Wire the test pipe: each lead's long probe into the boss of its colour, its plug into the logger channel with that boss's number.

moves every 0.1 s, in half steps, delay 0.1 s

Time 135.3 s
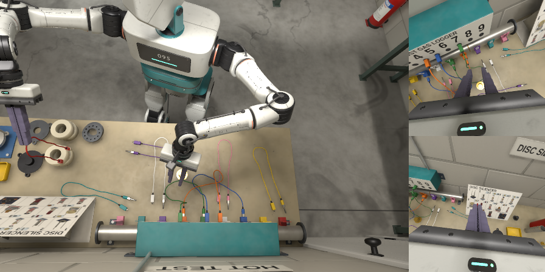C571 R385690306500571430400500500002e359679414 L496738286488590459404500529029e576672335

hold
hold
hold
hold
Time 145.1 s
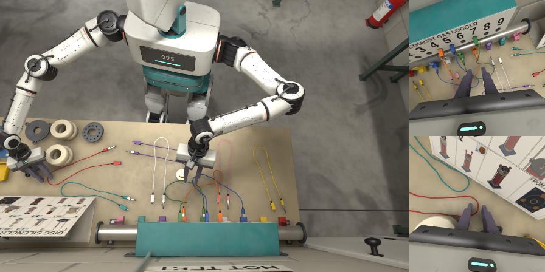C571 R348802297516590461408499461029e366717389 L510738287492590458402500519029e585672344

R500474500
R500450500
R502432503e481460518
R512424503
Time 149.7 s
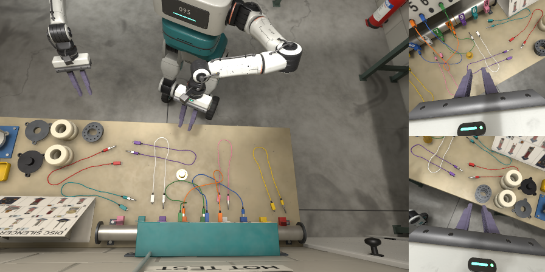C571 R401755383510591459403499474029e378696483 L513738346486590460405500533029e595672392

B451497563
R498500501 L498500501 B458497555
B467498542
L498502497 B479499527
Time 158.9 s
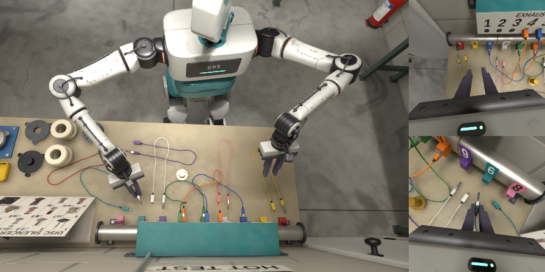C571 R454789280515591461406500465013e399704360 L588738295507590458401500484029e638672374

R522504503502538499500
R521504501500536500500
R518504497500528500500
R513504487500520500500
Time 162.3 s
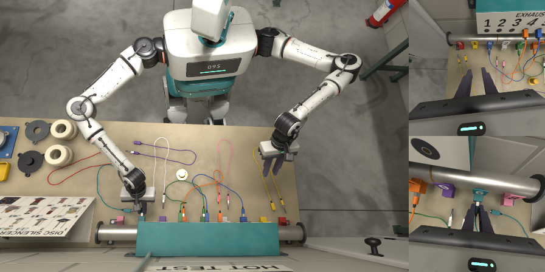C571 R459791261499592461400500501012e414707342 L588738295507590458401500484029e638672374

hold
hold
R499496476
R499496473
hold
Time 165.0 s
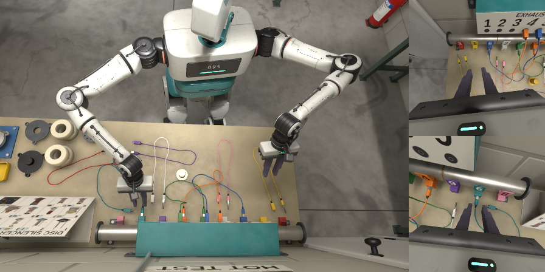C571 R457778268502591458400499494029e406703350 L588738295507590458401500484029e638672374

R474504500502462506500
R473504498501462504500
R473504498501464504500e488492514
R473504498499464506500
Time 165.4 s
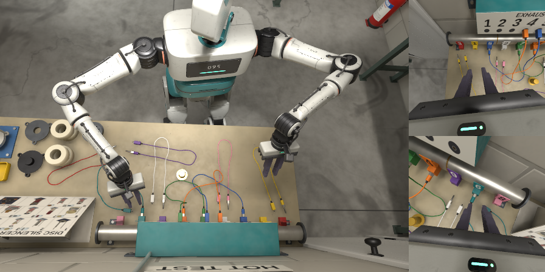C571 R452779268510591461405497468029e402703355 L588738295507590458401500484029e638672374

R475502497499462506500
R474504500499462506500
R473504498499462506500
R473502498499462506500
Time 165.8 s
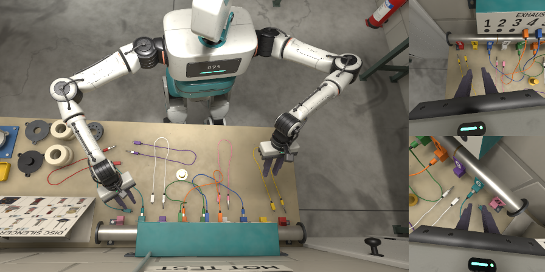C571 R446779268518592465418494443029e400702357 L588738295507590458401500484029e638672374

R474502500498462504500
R474504500498462504500
R473504498496462505500
R473504498496462505500
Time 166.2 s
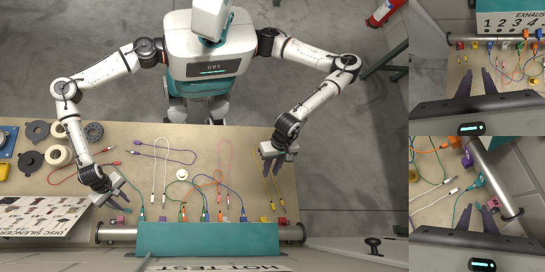C571 R440780268526592471441491420029e400704358 L588738295507590458401500484029e638672374

R473504498498462504500
R475502497498462504500
R474504500496462505500
R474504500496464505500
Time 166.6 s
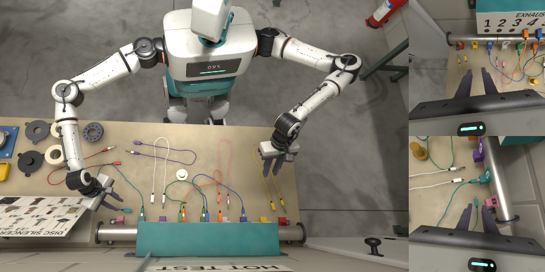C571 R434781268531592477467488406029e402705355 L588738295507590458401500484029e638672374

R483510498497470502500
R498520494497478502500
R508526494498486501500
R514522495e510502490
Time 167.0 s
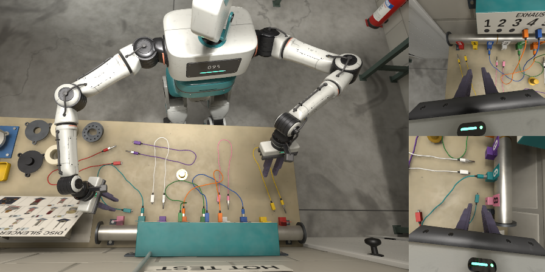C571 R432784267533593482488485402029e404707352 L588738295507590458401500484029e638672374

R512516496
R508510497
R503506498
hold
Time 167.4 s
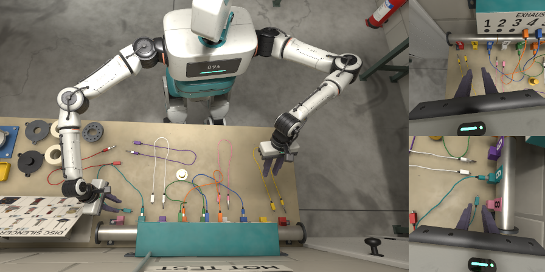C571 R434787266534593482489485402029e405707351 L588738295507590458401500484029e638672374

R500500500
hold
hold
R509522495498500501496
R520544490498502501500
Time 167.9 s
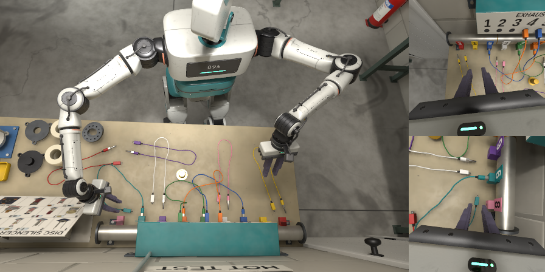C571 R434787266533592482488485402029e405707351 L588738295507590458401500484029e638672374

R525558486
R520560487500502500500
R515550491500502500500
R509536495
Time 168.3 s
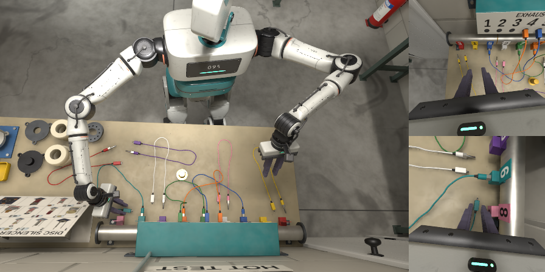C571 R438800263533593482487485402025e410712347 L588738295507590458401500484029e638672374

R503518498
R500506500
hold
R498500501500500500475
hold
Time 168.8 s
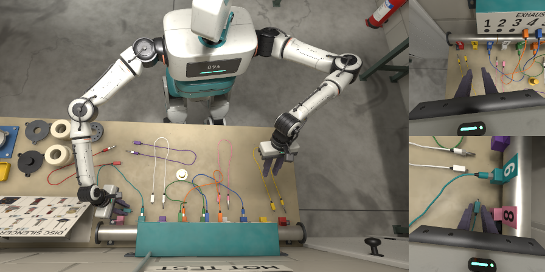C571 R439803263533593481487485402025e412715346 L588738295507590458401500484029e638672374

hold
hold
hold
hold
R501478507
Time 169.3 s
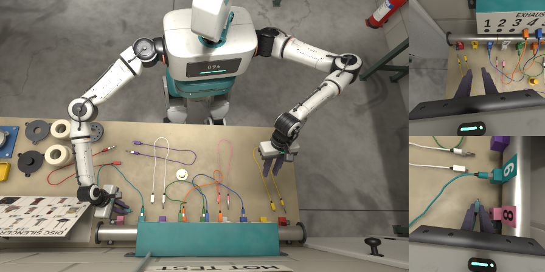C571 R439803263533593481487485402015e412715346 L588738295507590458401500484029e638672374

R503452513e476468518
R503430513e475460517
R504422512500502500500
R510426520503508500500
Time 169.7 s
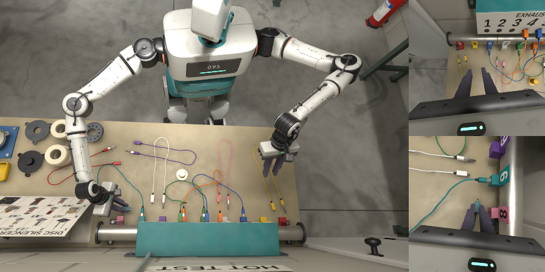C571 R440792265532593481487484402015e406708350 L588738295507590458401500484029e638672374

R520434530503514500500
R530436542504520499500
R539432553504524499500
R542430561506526498500
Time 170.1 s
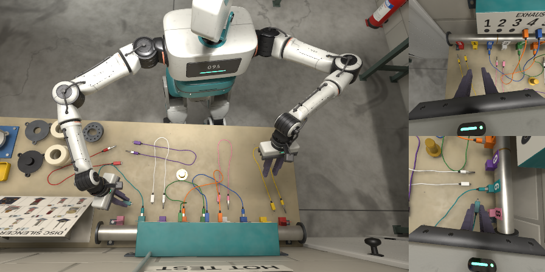C571 R445777273529593479474486404015e400702358 L588738295507590458401500484029e638672374

R545428561506528498500
R545428561506528498500
R546428563506528498500
R545428564506528498500
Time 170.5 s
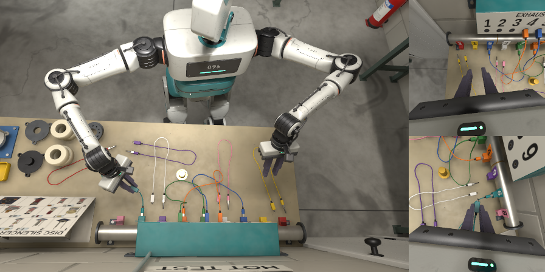C571 R455761286525594475454489412015e396698365 L588738295507590458401500484029e638672374

R543428562505528496500
R546428563506528495500
R546428563508528497500e507478489
R546428563508528497500e512470483
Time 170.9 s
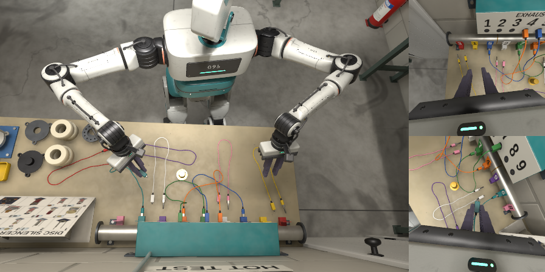C571 R465745300521594473436492424015e395695366 L588738295507590458401500484029e638672374

R546428563506528495500
R546428563505528496500
R548428562505528496500
R551432556506530495500
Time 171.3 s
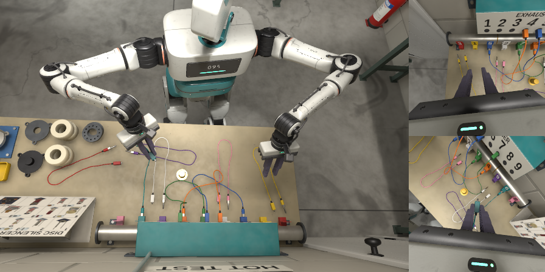C571 R475729313517594471421495439015e399688361 L588738295507590458401500484029e638672374

R556442545506532495500
R561474506505532496500e554452448
R563506467502530496500e560464446
R556534439500526497500e555488447
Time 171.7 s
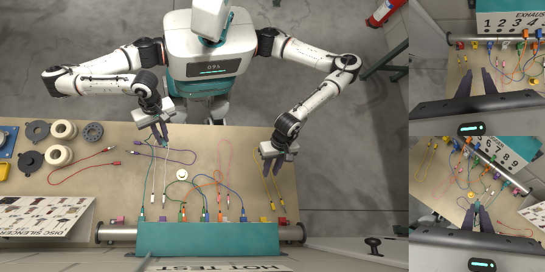C571 R485719319513595470409499458015e407679353 L588738295507590458401500484029e638672374

R548550425500522497500e549504452
R544556420498518497500e547512456
R543556418496518498500e548516458
R543556418497518500500e554516458
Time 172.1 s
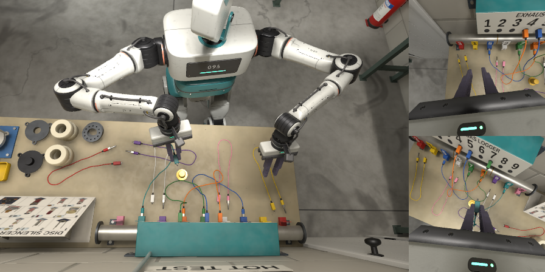C571 R496729304508595469403500474015e419678341 L588738295507590458401500484029e638672374

R542556417499518498500e558518460
R542556417498518497500e556520464
R541556420496516498500
R540554424497516500500
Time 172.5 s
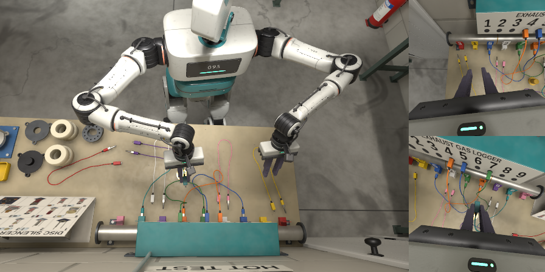C571 R505741286504594467401500489015e432682332 L588738295507590458401500484029e638672374

R538550428497516500500
R527538436497510500500
R516526449497506500500
R506516465
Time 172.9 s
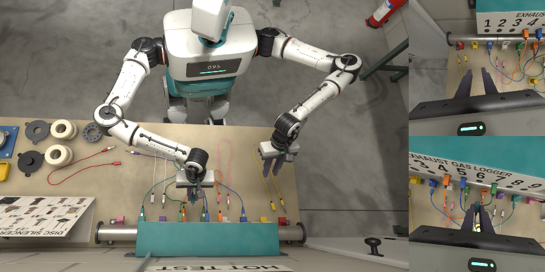C571 R513751271499594466400499499015e446687326 L588738295507590458401500484029e638672374

R500508474499500498500
R499502483
R500502490
hold
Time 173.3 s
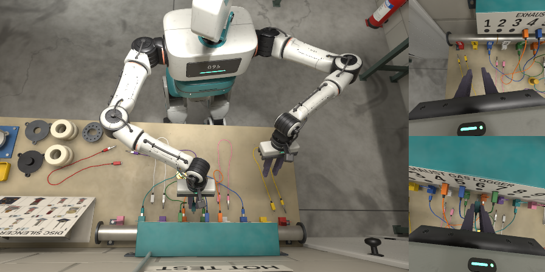C571 R513754265500594466400500501015e449689325 L588738295507590458401500484029e638672374

R500500497
hold
hold
hold
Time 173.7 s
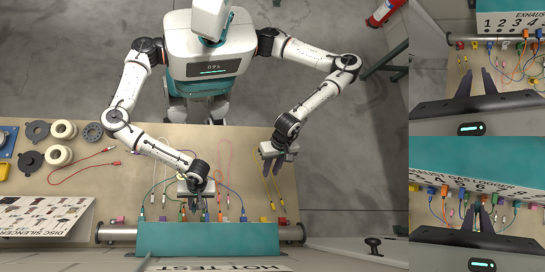C571 R513754264500594465400500501015e449689325 L588738295507590458401500484029e638672374

R501500484499502498500
R500498467e516496498
R500500467
R500498474
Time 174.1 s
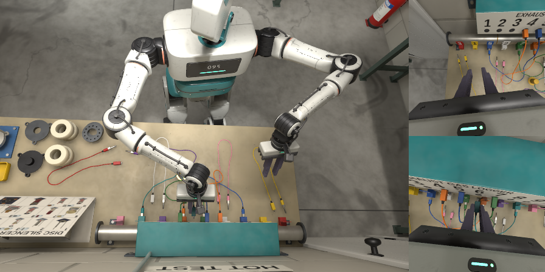C571 R513754259500594465400500502015e452689325 L588738295507590458401500484029e638672374

R500500480
R500500480
R500498477
R499498473
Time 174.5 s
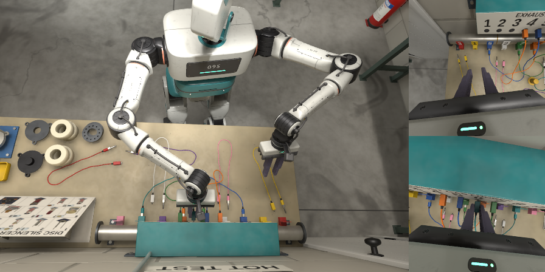C571 R513754256500594467400500501015e455690324 L588737295507590458401500484029e638672374

R499498473
hold
hold
R499498476
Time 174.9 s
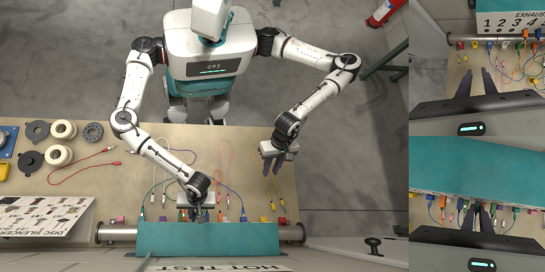C571 R513754255500595468400500501015e456690324 L588737295507590458401500484029e638672374

R499498476
R500498474
R500498477492500499500
R499498488
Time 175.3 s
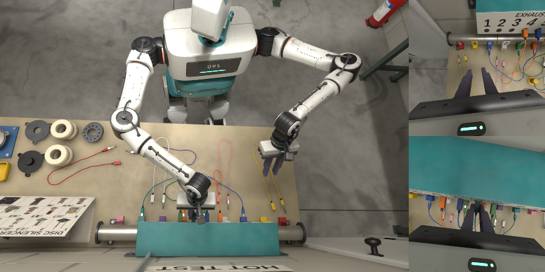C571 R513754255499595468400500502015e456690324 L588737296507590458401500484029e638672374

R498498501
R501498507
R501498512
hold
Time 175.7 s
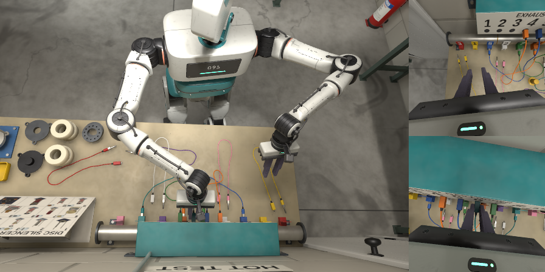C571 R513754255500593464400500502015e453690324 L588738295507591458401500484029e638672374

R501496512
hold
hold
R500498500
R500498490
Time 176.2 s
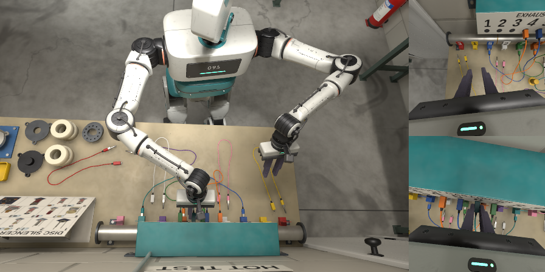C571 R513754255500593464400500502015e453690324 L588738295507591458401500484029e638672374

R500500480
R500500470
hold
hold
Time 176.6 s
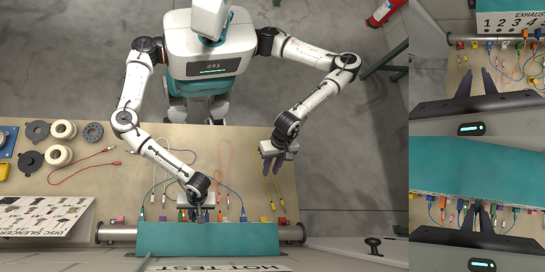C571 R513754255499595468400500502015e456691324 L588737296507590457401500484029e638672375

R499502483
R499502496
R500502500
R501500504e491492502
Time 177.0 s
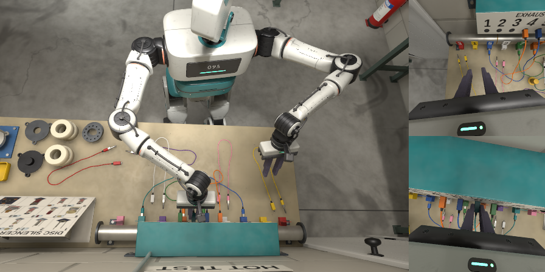C571 R513754255500594465400500502015e455691324 L588738295507590458401500484029e638672374

R501500504
hold
hold
R501500504500500500514
hold
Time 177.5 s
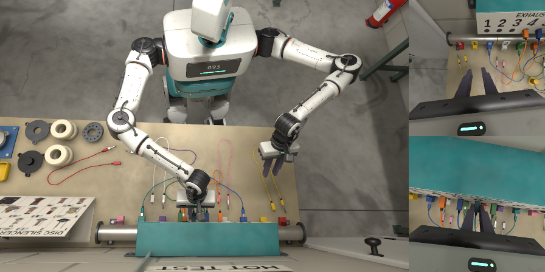C571 R513754255500593464400500502015e453690324 L588738295507590458401500484029e638672374

hold
hold
R498498501 L508512497
R500494503 L523530490500498500500
